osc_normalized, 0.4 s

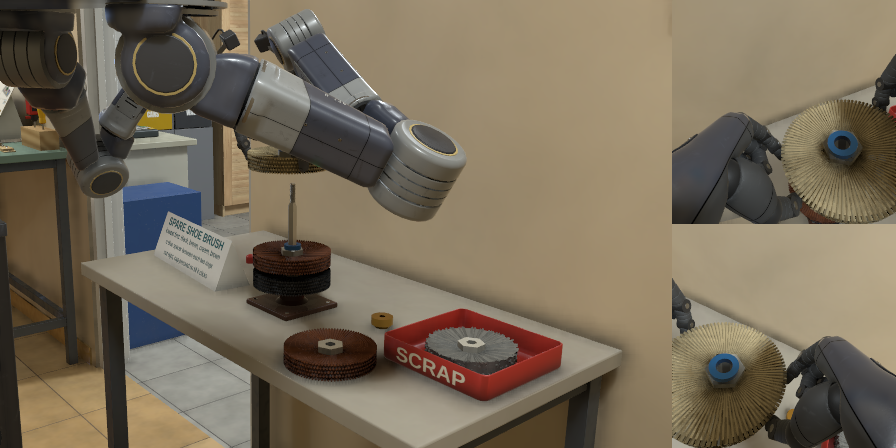R 442 -23 281, -2 33 -94, 100 6 -1, 24, tips 13 21 124, 14 75 125, 6 43 73, -10 40 65, -22 39 58. L 432 115 282, 3 -34 -94, -100 -8 0, 24, tips 12 -20 124, 14 -75 125, 6 -43 73, -10 -41 65, -22 -39 58. Base. Camera -326 -976 473, 63 74 -23, 76 -64 2

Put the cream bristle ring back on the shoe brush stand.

[0.181, 0.168, -0.110, 0.001, -0.001, 0.055, 0.53, 0.000, 0.000, 0.000, 0.000, 0.000, 0.000, 0.000, 0.000, 0.000, 0.000, 0.000, 0.000, 0.000, 0.000, 0.000, 0.159, 0.166, -0.109, -0.005, 0.005, 0.051, 0.54, 0.000, 0.000, 0.000, 0.000, 0.000, 0.000, 0.000, 0.000, 0.000, 0.000, 0.000, 0.000, 0.000, 0.000, 0.000, 0.000, 0.000, 0.000]
